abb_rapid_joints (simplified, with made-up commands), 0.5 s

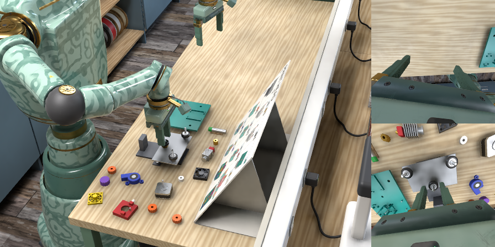R joints 89 37 -100 107 108 -93 99, 440 -151 65, 0 0 -100, 0 -100 0, 32. L joints 95 65 -92 113 121 -105 65, 432 317 151, 1 0 -100, -29 -96 0, 110. Torso joints 357. Base. Camera 973 -1252 1055, -31 73 -61, 94 34 -6
T_ROB_R: MoveAbsJ [88.6,37.2,-99.9,106.8,107.6,-93.0,99.2], v10, fine, tool0;
T_ROB_R: g_MoveTo 32.4;
T_ROB_L: MoveAbsJ [95.2,64.9,-92.3,113.1,121.4,-105.4,64.6], v10, fine, tool0;
T_ROB_L: g_MoveTo 110.0;
Set_torso [357.2];
Set_base [0.0,0.0,0.0];

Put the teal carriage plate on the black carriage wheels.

T_ROB_R: MoveAbsJ [95.3,26.5,-100.3,107.7,115.3,-96.1,110.9], v200, fine, tool0;
T_ROB_R: g_MoveTo 44.8;
Set_base [0.1,0.2,0.0];
